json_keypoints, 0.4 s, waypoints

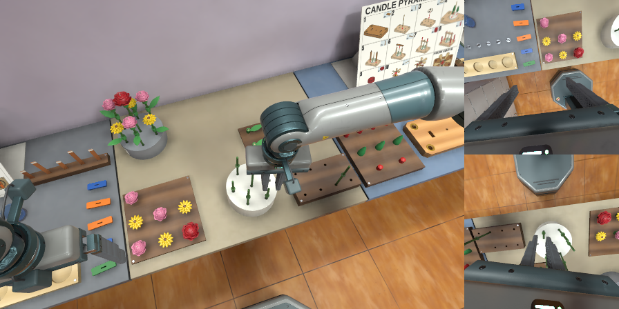R 527 -68 149, 0 -2 -100, 26 96 -2, 22. L 442 355 244, 0 0 -100, 0 -100 0, 128. Base. Camera 298 90 793, 47 -12 -88, -29 -96 -2
{"right": {"points": [527.2, -65.2, 269.4, 521.9, -87.7, 149.8, 532.8, -47.7, 149.0]}, "left": {"points": [442.4, 355.2, 364.5, 442.3, 280.9, 244.7, 442.2, 428.9, 244.3]}, "base": [0.0, 0.0, 0.000]}

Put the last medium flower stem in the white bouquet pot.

{"right": {"points": [517.9, -217.0, 303.5, 513.6, -237.2, 183.5, 522.9, -196.7, 183.5]}, "left": {"points": [442.5, 354.2, 364.7, 442.3, 279.9, 244.9, 442.2, 427.9, 244.5]}}
